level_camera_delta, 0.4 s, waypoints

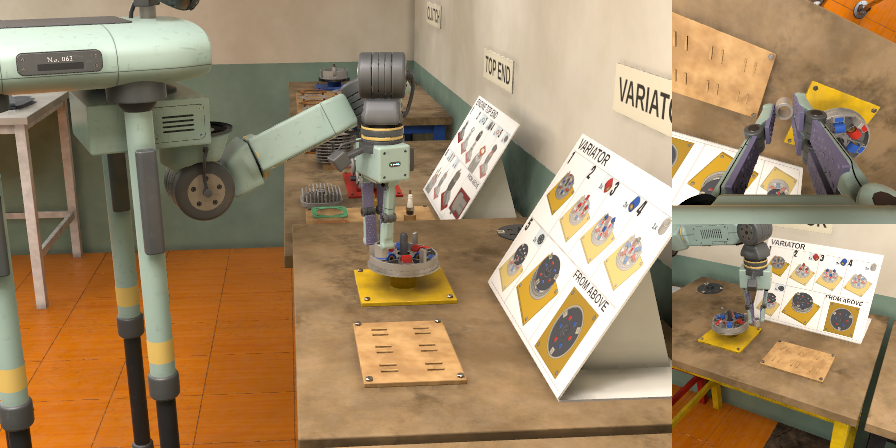R 66 415 1281, 0 100 -1, -40 1 92, 19. Base. Camera 555, 0 30 96, 100 1 0

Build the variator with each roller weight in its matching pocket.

R545497629501500500496 B500500500
